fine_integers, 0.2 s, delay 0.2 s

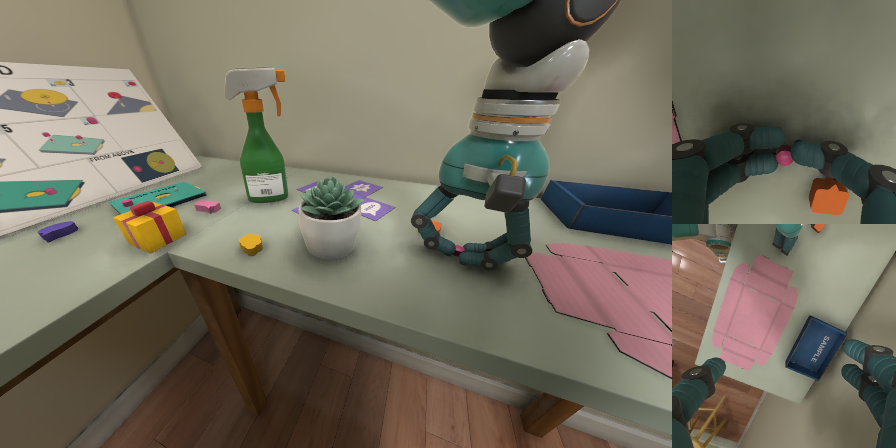R 364 -376 305, 0 0 -100, 100 3 0, 100, tips 0 -59 146, 12 58 146, -12 58 147. L 389 -184 0, 0 0 -100, 53 85 0, 6, tips 0 14 129, 12 -8 130, -12 -12 131. Base. Head -6 31. Camera 184 -9 185, 85 -8 -52, -10 -100 0
36367,-37624,30488,-21899,-22523,-10,10025,0,-5931,14565,1152,5821,14640,-1151,5788,14666,38942,-18436,35,8613,30162,5,628,0,1381,12917,1152,-754,12989,-1152,-1162,13077,0,0,0,-975,5490

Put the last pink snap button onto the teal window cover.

36366,-37623,30489,-21899,-22522,-10,10053,0,-5923,14570,1151,5855,14635,-1151,5823,14661,38958,-18237,1332,8615,30162,5,359,0,1264,12859,1151,-749,12978,-1151,-857,12973,0,5,0,-968,5489
